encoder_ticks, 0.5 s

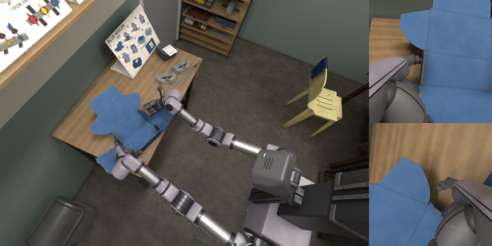R joints 67 -2 48 22 -73 108, 824 -157 948, 54 81 -21, 33 -44 -84, 96, tips 15 -37 107, 29 133 105, 5 40 64, -11 38 59, -27 36 55. L joints 70 -8 36 26 -71 26, 769 52 886, -13 -67 -73, -98 -3 20, 96, tips 17 29 115, 30 -141 99, 5 -40 64, -11 -37 59, -27 -36 55. Torso joints 274. Base. Camera 433 239 1940, 12 -41 -90, -87 -48 10
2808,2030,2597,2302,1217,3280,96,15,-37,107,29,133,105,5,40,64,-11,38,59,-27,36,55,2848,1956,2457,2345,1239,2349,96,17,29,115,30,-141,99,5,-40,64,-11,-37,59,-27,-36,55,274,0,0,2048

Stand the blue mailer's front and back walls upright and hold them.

2816,1987,2533,2266,1282,3297,96,15,-37,106,29,133,105,5,40,64,-11,38,59,-27,36,55,2840,1956,2464,2343,1242,2352,90,15,25,117,30,-141,98,5,-40,63,-11,-37,59,-27,-36,55,274,0,0,2048
